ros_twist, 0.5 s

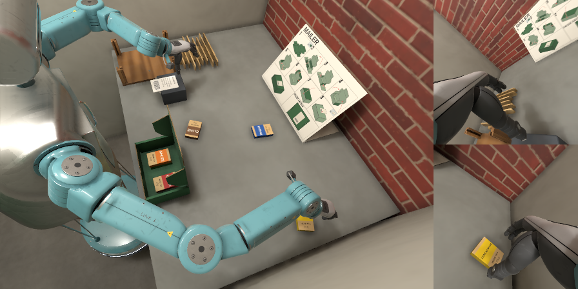R 593 -610 868, 0 0 -100, 78 -63 0, 78, tips 15 0 125, 21 93 125, 4 93 125. L 589 136 950, 25 6 -97, -95 -21 -25, 96, tips 15 8 124, 21 -103 125, 4 -102 125. Base. Camera 208 -550 1617, 33 38 -87, 81 -59 5

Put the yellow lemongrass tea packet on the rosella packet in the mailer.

right_twist: {linear: {x: 0.015, y: -0.014, z: -0.123}, angular: {x: 0.00, y: 0.00, z: 0.00}}
right_gripper: {position: 0.078}
right_thumb: {thumb_x: 0.000, thumb_y: 0.000, thumb_z: 0.000}
right_index: {index_x: 0.000, index_y: 0.000, index_z: 0.000}
right_middle: {middle_x: 0.000, middle_y: 0.000, middle_z: 0.000}
left_twist: {linear: {x: 0.000, y: 0.000, z: 0.000}, angular: {x: 0.00, y: 0.00, z: 0.00}}
left_gripper: {position: 0.096}
left_thumb: {thumb_x: 0.000, thumb_y: 0.000, thumb_z: 0.000}
left_index: {index_x: 0.000, index_y: 0.000, index_z: 0.000}
left_middle: {middle_x: 0.000, middle_y: 0.000, middle_z: 0.000}
cmd_vel: {linear: {x: 0.000, y: 0.000}, angular: {z: 0.000}}
